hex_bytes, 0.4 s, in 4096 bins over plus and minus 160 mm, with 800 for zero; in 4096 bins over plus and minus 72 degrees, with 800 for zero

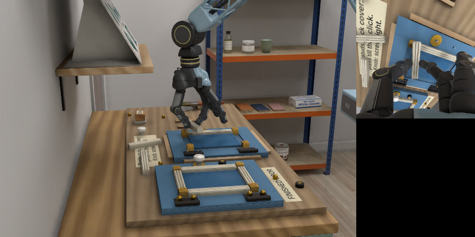R 41 409 1292, 4 100 1, 91 -4 40, 15, tips 0 -20 176, 30 107 171, 0 18 178, -30 97 176. Base. Camera 507, 0 30 95, 100 1 0

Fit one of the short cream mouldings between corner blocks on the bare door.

7076D28A28067F699BFFD800800800800800800800800800800800800800800800
